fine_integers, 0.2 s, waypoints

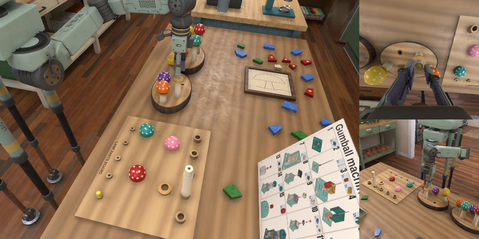R 658 203 171, 0 0 -100, 2 -100 0, 25. Base. Camera 759 -581 689, -7 70 -71, 99 15 5
65848,20310,17098,31411,390,34,2456,0,0,0

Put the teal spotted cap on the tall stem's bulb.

66002,19321,19098,31477,362,-37,6450,-28,-31,0
